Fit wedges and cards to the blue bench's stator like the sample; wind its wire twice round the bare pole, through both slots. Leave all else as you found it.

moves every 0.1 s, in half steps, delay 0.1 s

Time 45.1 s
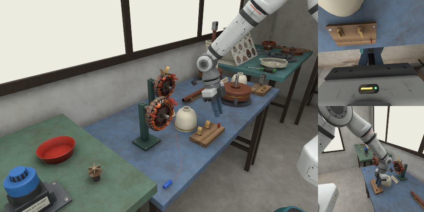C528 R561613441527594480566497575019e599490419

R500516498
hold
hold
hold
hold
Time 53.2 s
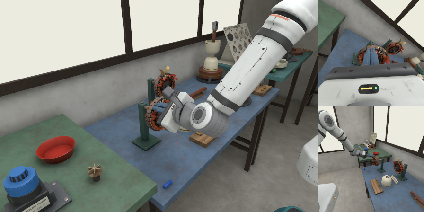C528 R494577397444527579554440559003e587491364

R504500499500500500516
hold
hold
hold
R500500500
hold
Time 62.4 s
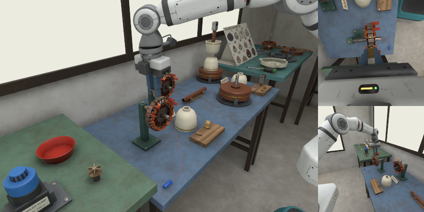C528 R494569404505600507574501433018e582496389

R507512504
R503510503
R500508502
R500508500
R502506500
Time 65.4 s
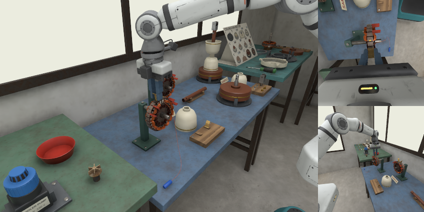C528 R495573405506600507574500433018e582496389

hold
hold
hold
hold
R499490496
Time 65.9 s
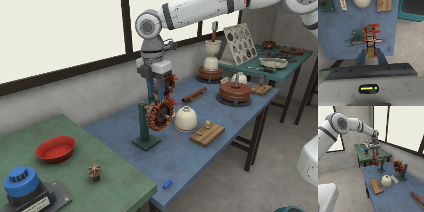C528 R495572405506600507574500433033e582496389

R497472495
R503454495499486502500
R519444502499460502500
R546456513497434503500
R572482526496418501500
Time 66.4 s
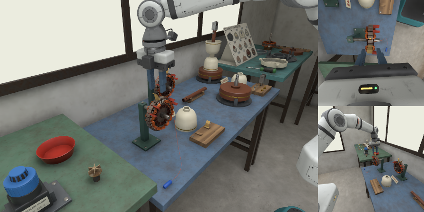C528 R498563405503600507588501452033e588489389

R589504534494410501500
R595512537494406499500
R593514537494406499500
R592518539495406497500
R588524540495406497500
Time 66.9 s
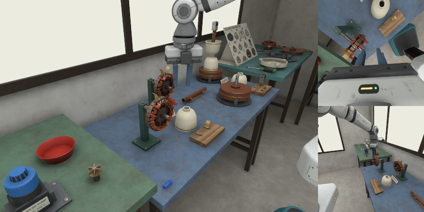C528 R521566415499600502596500529033e606475392

R582534542495404497500
R572548544495404495500
R563560547497406495500
R553572547499406494500
R544578547499406494500
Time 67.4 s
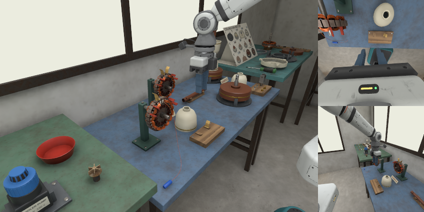C528 R538578426502600499545500589033e612473397

R538582544499404494500
R534582545501404494500
R533582543501406494500
R531584542502406493500
R527584537503410495500
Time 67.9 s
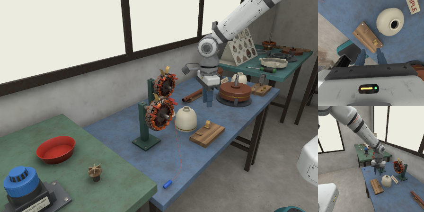C528 R547599437508600502466501594033e605479405

R518580524503416497500
R512568514503436497500
R503554505501460498500
R500536502502482500500
R500516500500494500500
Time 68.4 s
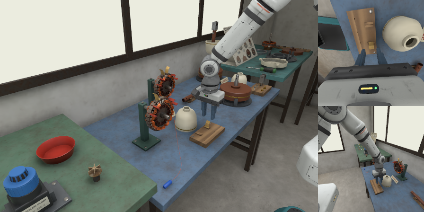C528 R549615441508599507426501568033e599485409

hold
hold
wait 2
R500520500
R498540500
R498548500
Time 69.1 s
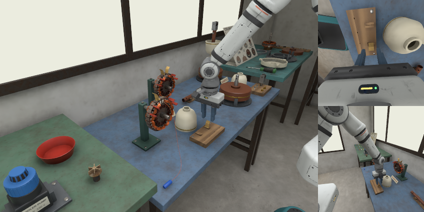C528 R550618441508599507426501567033e596488411

R498538500500500502500
R502522500
R502510500
R500502500
hold
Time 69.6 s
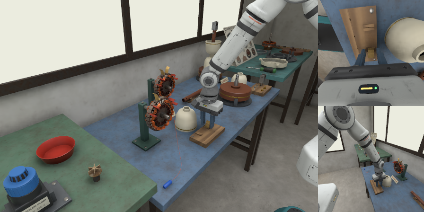C528 R549625441507599507426500567033e594491412

R500500500500500500496
hold
hold
R500498500500500500496
hold
R500498500500500500496
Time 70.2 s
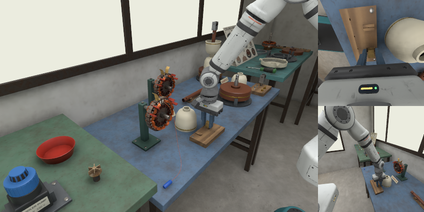C528 R549625441507599507426500567025e594491412

R500500500
R500500500500500500496
hold
R500500500500500500496
hold
R500500500500500500496
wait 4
R500502500
hold
hold
R500484498
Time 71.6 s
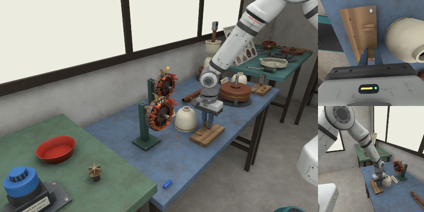C528 R549624441507599507426500567018e594491412

R500462498
R497434497499500502500
R495418495497500503500
R487400491497500503500
R478388485495500503500
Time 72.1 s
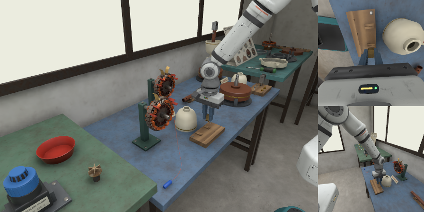C528 R548611440506600506426500567018e602482408

R470380478495500505500
R463378474493500506500
R456380470495500505500
R448386465495500505500
R435400460495500505500
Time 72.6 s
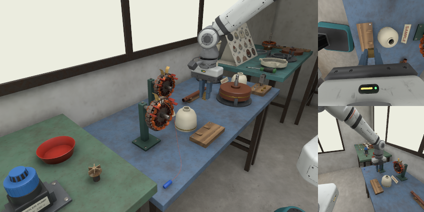C528 R540581434501600502426499567018e612473399

R418416452493500506500
R402442446493500504500
R393464442493500504500
R392480444495500505500
R398490446496500507500
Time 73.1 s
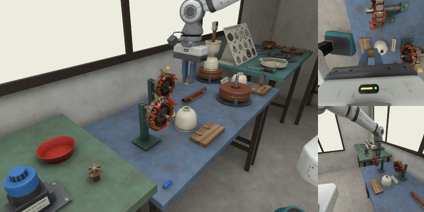C528 R517565421498600497426500567018e602479396

R419506454495500505500
R440522465495500505500
R464532478
R483530490
R495520495
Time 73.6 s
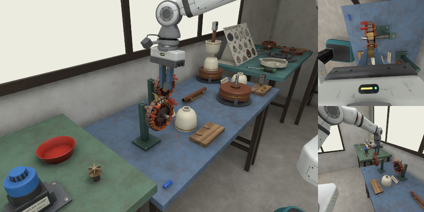C528 R501569412494600494426500567018e592486395

hold
hold
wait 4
R498502500
R496504499
R496506499
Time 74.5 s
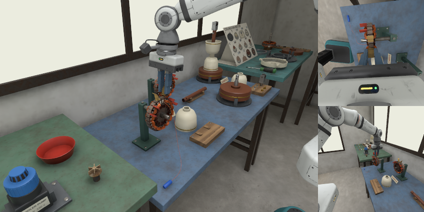C528 R501571412494600494426499567018e591487395

R498506499
R500506498
R500506498
R500506498
R500506500
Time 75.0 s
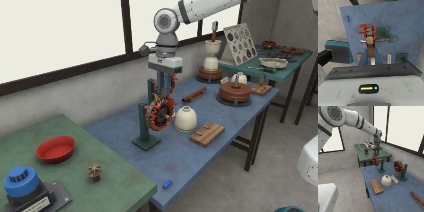C528 R500572411494600494426499567018e591487395

R500504500
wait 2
R500504500
R500506498
R500508498
R500508500
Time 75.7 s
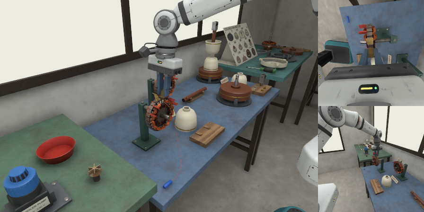C528 R500573411494600494426499567018e591487394

R500510500
hold
hold
R500504500
R500500502
R500498502
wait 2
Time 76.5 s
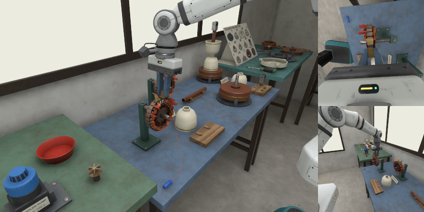C528 R500573411494600494426500567018e591487395

R500498502502500500515
hold
hold
R500498500500500500500
hold
hold
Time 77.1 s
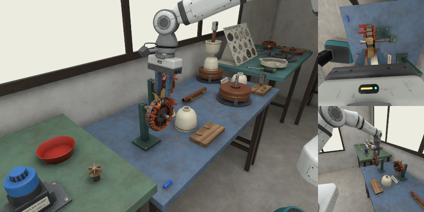C528 R500572411494600494426500567033e590487395

R502490501
R505470505
R511452495
R516446473
R520464438501502498500
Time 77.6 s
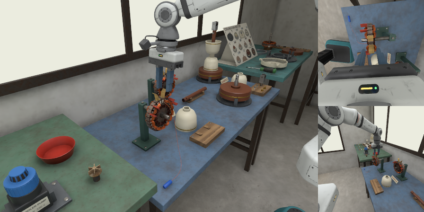C528 R502565410494600494426499567033e594484393

R520492403503502497500
R519526382503502497500
R515548377501502498500
R511572392501502496500
R503596411501502496500
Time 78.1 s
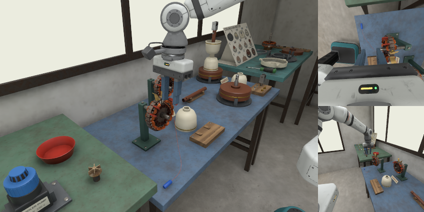C528 R506571383496600497427499569033e596481381

R498616433503502497500
R494624448503502497500
R492624459
R492624465501502498500
R493612473
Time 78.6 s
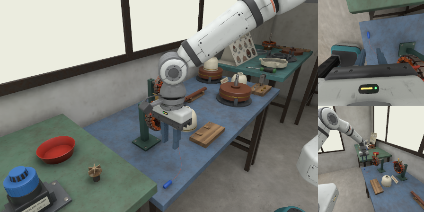C528 R505602370499600499428500570033e584493375

R495598481501500498500
R498578490
R499558496
R500536498
R500516500
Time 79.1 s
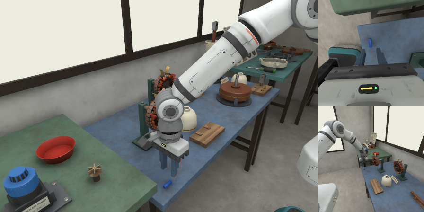C528 R504620367500600500428500570033e576503373

hold
R500498502500502500500
hold
hold
hold
R502498500 B501500501
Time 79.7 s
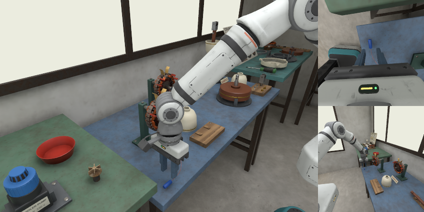C528 R504620367500600500429500571033e576503373

R505498495 B503500502
R508500492 B506500504
R510500489 B509500507
R513500487 B511500510
R514500482 B513500514
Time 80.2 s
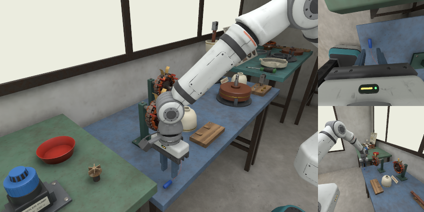C528 R504620368500600500429500570033e575502374

R519500477500502500500 B515501516
R518500481 B517501516
R518500488500502500500 B518501517
R518500491500504500500 B518501517
R519500493 B517501516
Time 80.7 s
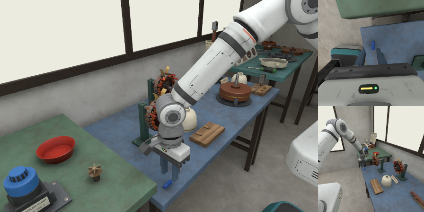C528 R505620364500600500428500569033e572499375

R519500495500504500500 B516502515
R516500498500504500500 B515502515
R513500501500504500500 B513502513
R512498505500504500500 B511502510
R508500508500504500500 B508502508
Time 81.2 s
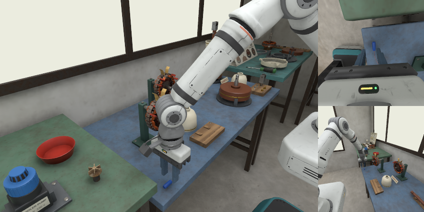C528 R505620364500600500427500569033e570497377

R506500509500504500500 B506502506
R502500510 B504503504
R500498508500502500500
R498500509500502500500
R499500506
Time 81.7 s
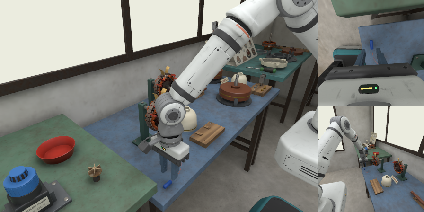C528 R504620366500600500428500570033e569496379

R499500504
hold
hold
hold
R500514500500500500496 B500500500
R502528501
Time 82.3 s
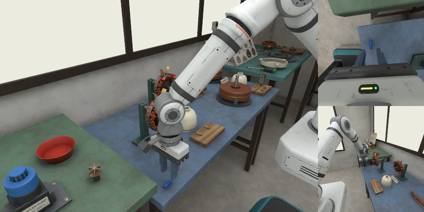C528 R504621367500600500428500570033e569497379

R502540501
R500538502
R500532500
R498524500
R500514500
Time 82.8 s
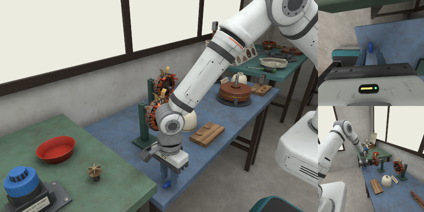C528 R504630367500600500428500570029e565502379

hold
R500502500
R500500500500500500472
hold
hold
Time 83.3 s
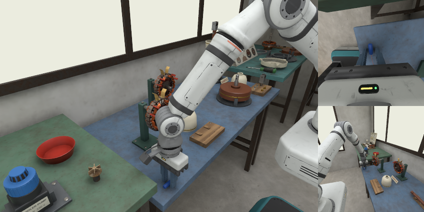C528 R504631367500600500428500570017e565502379

hold
hold
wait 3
R505478497
R512454491500502500500
R525428486497510503500
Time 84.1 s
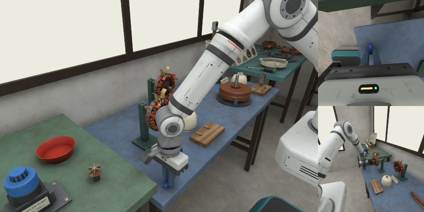C528 R505628366500600500428500570011e567499379

R539418482495518505500
R557412482494524508500
R572410483492528510500
R579408493492530510500
R576406506492530510500
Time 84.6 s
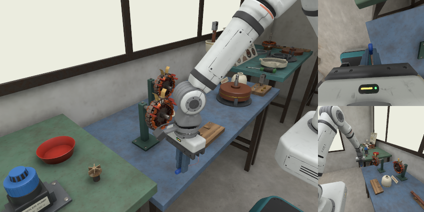C528 R518607362493600496442499582011e587479380

R570404518494530510500
R564402528494530510500
R558402537494530510500
R554402545495528512500
R550404554497528511500
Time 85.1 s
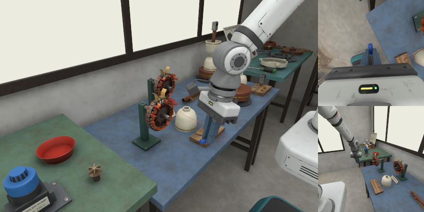C528 R534583369482598493465500594011e616463388

R547404559498530511500
R543408568498530511500
R543412574499530513500
R541420583499530513500
R538426590500530510500
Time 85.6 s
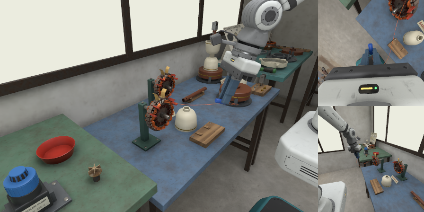C528 R546560385470595497490500600011e647459394

R534436597501530506500
R531444604501532504500
R529452610502534501500
R525458613502534500500
R524462616501536498500
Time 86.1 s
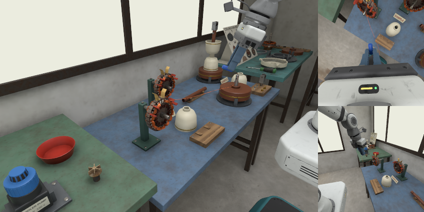C528 R554546410466594506517500598011e661460390

R520462617501536498500
R504462616502532500500
R480462614502528500500
R457466609502524500500
R440472607502518500500
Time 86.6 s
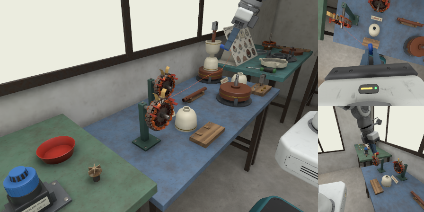C528 R555536438469594514543500590011e652459391

R428482600500514500500
R420492596500510500500
R412502587502508500500
R409506582502504501500
R400508572
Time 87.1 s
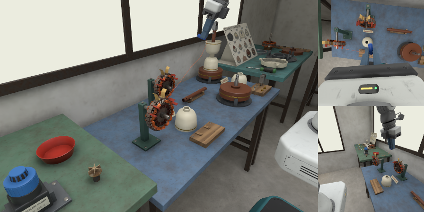C528 R536533461472594518552500585011e628461405

R394510565
R390514554
R388516546500496502500
R385520536500494502500
R383526528500494500500
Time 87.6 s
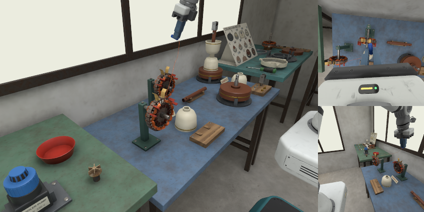C528 R509536475471594517551500586011e603472419

R382534521500494500500
R384538512500492502500
R385540503500490502500
R386542495500490502500
R388548486503490503500
